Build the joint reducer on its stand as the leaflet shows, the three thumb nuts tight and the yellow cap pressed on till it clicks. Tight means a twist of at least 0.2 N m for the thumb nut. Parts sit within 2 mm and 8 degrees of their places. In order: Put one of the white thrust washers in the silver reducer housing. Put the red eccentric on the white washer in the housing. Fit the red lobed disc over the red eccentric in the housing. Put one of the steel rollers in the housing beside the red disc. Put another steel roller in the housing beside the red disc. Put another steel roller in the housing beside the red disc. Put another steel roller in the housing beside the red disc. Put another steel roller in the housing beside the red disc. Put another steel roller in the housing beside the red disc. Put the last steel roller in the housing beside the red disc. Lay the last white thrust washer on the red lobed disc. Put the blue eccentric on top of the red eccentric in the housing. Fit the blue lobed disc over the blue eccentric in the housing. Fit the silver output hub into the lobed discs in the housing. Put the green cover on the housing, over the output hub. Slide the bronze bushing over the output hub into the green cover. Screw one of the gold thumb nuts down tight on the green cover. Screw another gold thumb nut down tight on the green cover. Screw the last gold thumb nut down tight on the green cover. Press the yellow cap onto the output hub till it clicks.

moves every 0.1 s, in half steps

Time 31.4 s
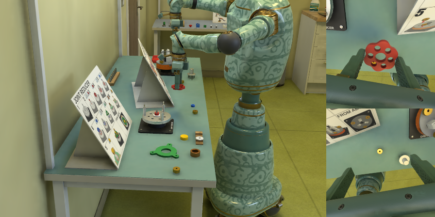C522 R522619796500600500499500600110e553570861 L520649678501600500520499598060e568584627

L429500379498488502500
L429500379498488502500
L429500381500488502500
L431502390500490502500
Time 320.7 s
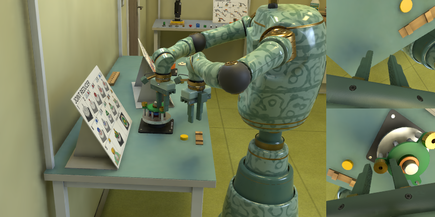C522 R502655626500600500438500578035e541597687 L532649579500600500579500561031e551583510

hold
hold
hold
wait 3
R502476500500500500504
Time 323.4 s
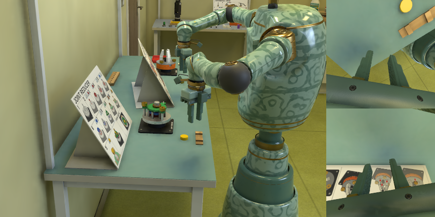C522 R531647742500600499541500409035e598574766 L532649579500600500579500561031e551583510

R510526639500420500500
R509530635500426498500
R509536635502428498500
R506546628502432500500
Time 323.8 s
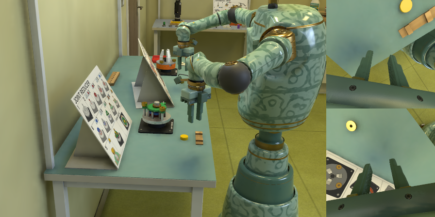C522 R533654771500600499583499444035e601576766 L532649579500600500579500561031e551583510

R506556616500440500500
R504564587502454500500e457520489
R502568560502470500500
R500556531502484500500
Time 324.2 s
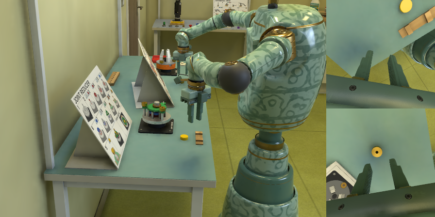C522 R534667791500600499597499476035e593581764 L532649579500600500579500561031e551583510

R500540510
R500520502
R498508500
hold
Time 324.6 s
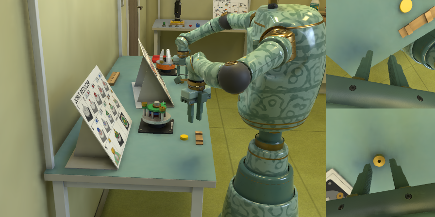C522 R534672792500600500598500478035e590584763 L532649579500600500579500561031e551583510

R500500498
hold
R502502500500500500504
R500514502
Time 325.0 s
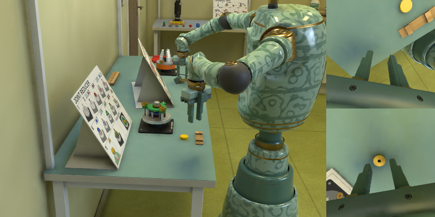C522 R534673792500600500598500478035e590584763 L532649579500600500579500561031e551583510

R500528502
R500532502
R500524500
R500512500
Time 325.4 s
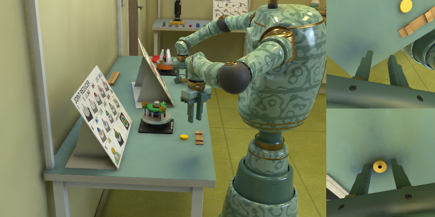C522 R533678792501600500598499478039e588587761 L532649579500600500579500561031e551583510

hold
R500500500
hold
R500500500500500502461
hold
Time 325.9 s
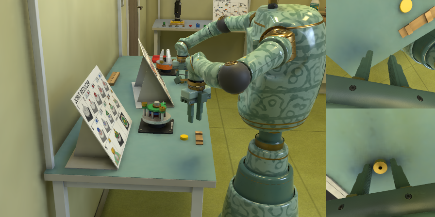C522 R533679793500600500598500478025e588588761 L532649579500600500579500561031e551583510

hold
hold
R500494498
R501474496500498500500
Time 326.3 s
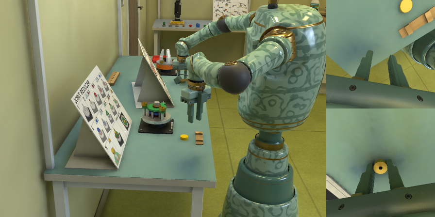C522 R533678792500600500598500478025e588588761 L532649579500600500579500561031e551583510

R500450490500494500500
R497426465500480500500
R493414435500462498500
R489424406498444498500
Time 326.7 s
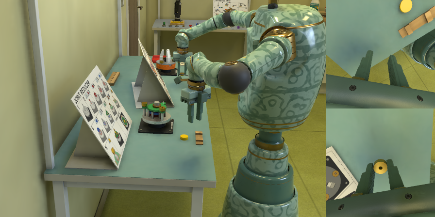C522 R532663783499600501600501498025e595579765 L532649579500600500579500561031e551583510

R486442383498430498500
R484458372498422498500
R483464366498420500500
R483468366498424500500e475480495
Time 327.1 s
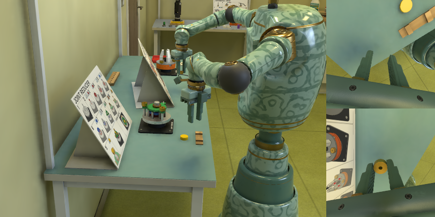C522 R529654756499600501586500551025e598575766 L532649579500600500579500561031e551583510

R483470366498426498500
R481472365498432498500
R480474363498442498500
R480478363498454500500
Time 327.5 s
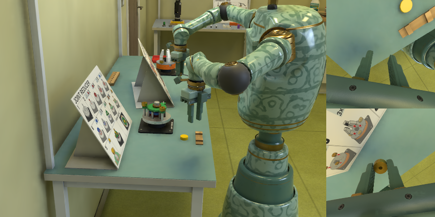C522 R525648728500600501554499584025e587571762 L532648579500600500579500561031e551584510

R480482363498468500500
R477490364498488500500
R475494364498504500500
R470498363500510500500
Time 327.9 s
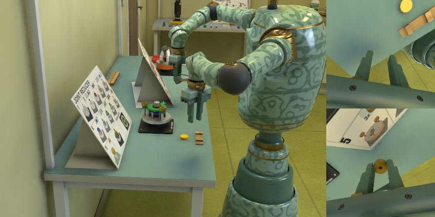C522 R520646699500600501548499588025e569570752 L532649579500600500579500561031e551584510

R467500366500508502500
R461500365498500502500
R459500367498492502500
R455500372498486500500
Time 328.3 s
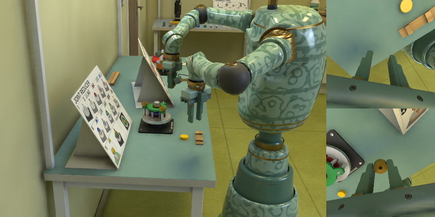C522 R512646671500600501546499589025e551571733 L532649579500600500579500561031e551584510

R456504378498480500500
R461512394500480502500
R469518414500484502500
R481522445498490502500
